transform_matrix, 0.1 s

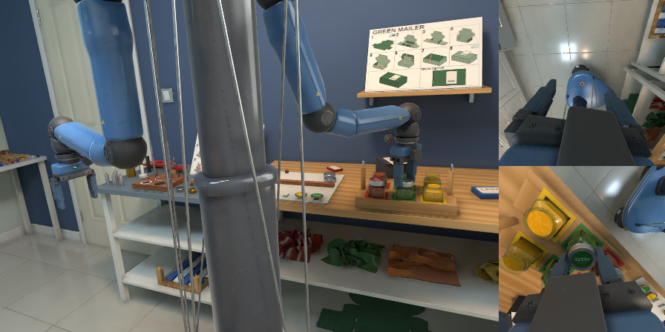R 53 -650 899, 0 0 -100, -13 99 0, 52. L 345 376 945, 0 0 -100, 52 -86 0, 94. Base. Camera -803 215 1284, 91 -33 -26, -36 -93 -7
right matrix: -0.992 -0.130 0.000 0.053 -0.130 0.992 0.002 -0.650 0.000 0.002 -1.000 0.899; gripper: 0.052
left matrix: 0.857 0.515 0.000 0.345 0.515 -0.857 -0.001 0.376 0.000 0.001 -1.000 0.945; gripper: 0.094
base: 0.000 0.000 0.000

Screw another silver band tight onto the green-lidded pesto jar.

right matrix: -0.942 0.334 0.001 0.054 0.334 0.942 0.002 -0.650 0.000 0.002 -1.000 0.897; gripper: 0.042
left matrix: 0.857 0.515 0.000 0.345 0.515 -0.857 -0.001 0.375 0.000 0.001 -1.000 0.945
